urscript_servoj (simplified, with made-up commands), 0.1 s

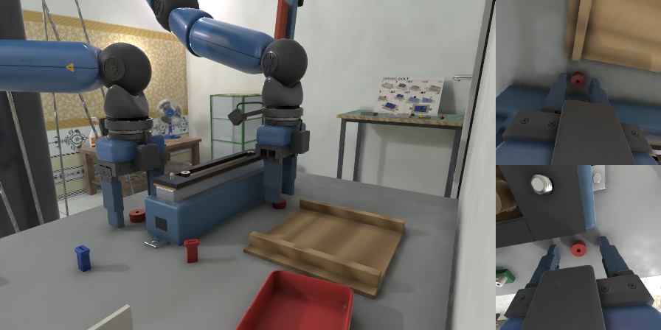R joints -10 -17 106 0 -89 32, 321 -176 17, 0 0 -100, -38 -93 0, 68. L joints -31 37 38 0 -75 9, 544 -67 31, 0 0 -100, -38 -92 0, 40. Torso joints 759. Base. Camera 601 -612 224, -20 95 -25, 98 21 1
right: servoj([-0.1669, -0.3023, 1.8473, -0.0010, -1.5468, 0.5520])
right: rq_move(69)
left: servoj([-0.5485, 0.6429, 0.6574, -0.0032, -1.3017, 0.1580])
left: rq_move(146)
set_torso([0.759])
set_base([0.000, 0.000, 0.0000])

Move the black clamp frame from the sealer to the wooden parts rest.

right: servoj([-0.1667, -0.3094, 1.8986, -0.0011, -1.5906, 0.5518])
left: servoj([-0.5495, 0.5823, 0.8916, -0.0031, -1.4764, 0.1584])
